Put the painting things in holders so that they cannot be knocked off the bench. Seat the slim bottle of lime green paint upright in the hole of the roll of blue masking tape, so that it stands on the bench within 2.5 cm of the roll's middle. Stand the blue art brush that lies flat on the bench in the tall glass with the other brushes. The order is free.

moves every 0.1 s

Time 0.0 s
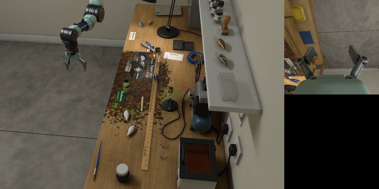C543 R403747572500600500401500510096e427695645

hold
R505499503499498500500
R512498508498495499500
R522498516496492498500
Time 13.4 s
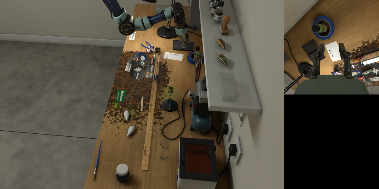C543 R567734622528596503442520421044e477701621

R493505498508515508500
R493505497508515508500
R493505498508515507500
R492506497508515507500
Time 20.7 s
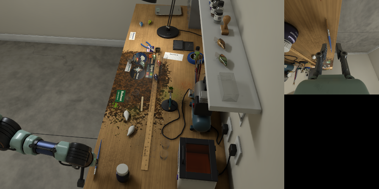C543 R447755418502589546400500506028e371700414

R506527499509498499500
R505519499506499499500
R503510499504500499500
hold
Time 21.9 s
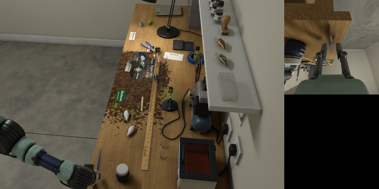C543 R449761406502585553400500504028e380692405

R500502492
hold
R500500500
hold
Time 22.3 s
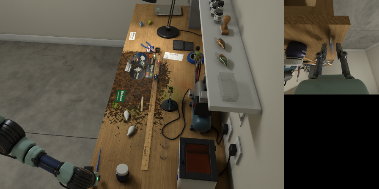C543 R449761405502585553400500504028e381691404

hold
R500504500
R500508500
R500509500
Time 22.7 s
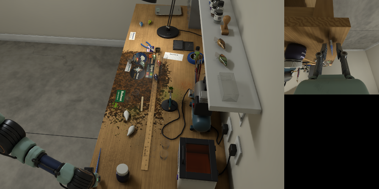C543 R449764405502585553400500504028e381690404

R500508500
R500505500
hold
R500502500500500500490
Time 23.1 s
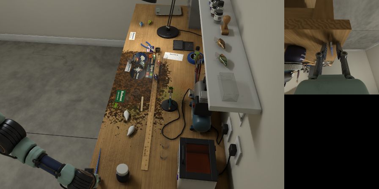C543 R449765405502585553400500503028e382690403

R500502500500500500490
R500502500500500500490
R499502500500500500496
hold
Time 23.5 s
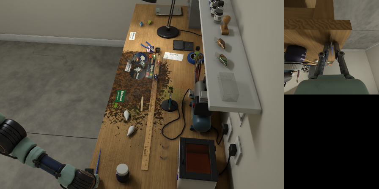C543 R449765404502585553400500503016e383689403

hold
R499502500500500500492
R499502500500500500492
R500502501499500500488
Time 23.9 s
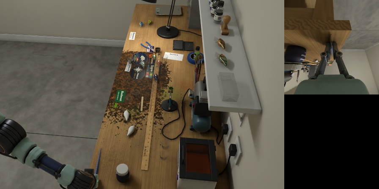C543 R449765404502585553400500503007e383689403

hold
hold
hold
R500500501
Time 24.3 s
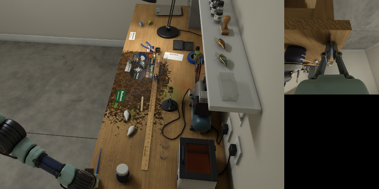C543 R449765404502585553400500503006e382690403

R500491501
R501481501
R504473504499497497500
R507473507497493495500
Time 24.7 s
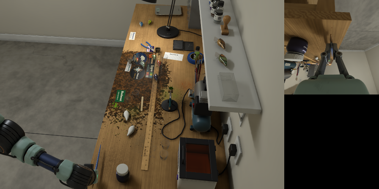C543 R450757405503586551400503501006e380692405

R510475511495489492500
R513478512494487491500
R514481513493486490500
R515481513492486489500
